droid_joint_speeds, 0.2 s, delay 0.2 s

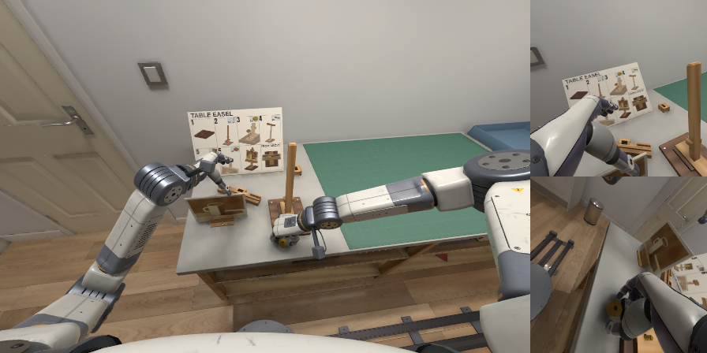R joints 88 38 -127 116 -116 20 -172, 395 -55 20, 0 0 -100, 16 99 0, 28, tips 15 17 125, 15 76 126, 6 43 75, -10 40 66, -22 39 59. L joints 21 31 -19 133 27 -78 54, 518 126 225, 27 -48 -84, -96 -10 -25, 96, tips 15 12 123, 21 -106 124, 4 -106 125, -13 -107 122, -28 -104 102. Torso joints 718. Base. Camera 130 2 628, 69 1 -72, 2 -100 0

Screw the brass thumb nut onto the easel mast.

[0.00, 0.00, 0.00, 0.00, -0.01, 0.00, 0.00, 0.83, 0.001, 0.016, 0.000, 0.000, -0.019, 0.000, 0.000, 0.000, 0.000, 0.000, 0.000, 0.000, 0.000, 0.000, 0.000, 0.00, 0.00, 0.00, 0.00, 0.00, 0.00, 0.00, 0.00, 0.000, 0.000, 0.000, 0.000, 0.000, 0.000, 0.000, 0.000, 0.000, 0.000, 0.000, 0.000, 0.000, 0.000, 0.000, 0.000, 0.000, 0.000, 0.00]
